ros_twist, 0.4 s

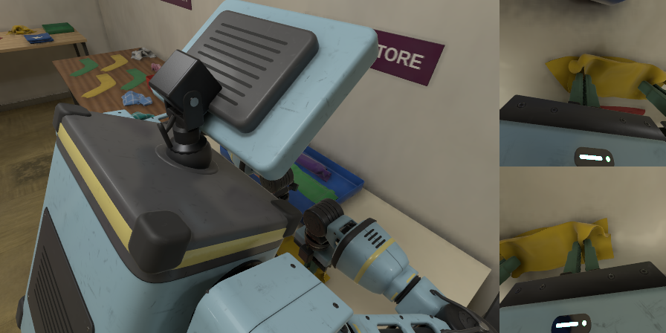R 381 -114 21, 1 0 -100, -10 -100 0, 9. L 393 27 22, -2 -15 -99, -11 -98 15, 3. Base. Camera -43 -326 714, 52 59 -62, 76 -65 2

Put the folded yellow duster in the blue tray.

right_twist: {linear: {x: 0.000, y: 0.000, z: -0.005}, angular: {x: -0.01, y: 0.01, z: 0.00}}
right_gripper: {position: 0.007}
left_twist: {linear: {x: 0.000, y: -0.002, z: 0.000}, angular: {x: 0.00, y: 0.00, z: 0.00}}
left_gripper: {position: 0.003}
cmd_vel: {linear: {x: 0.000, y: 0.000}, angular: {z: 0.000}}
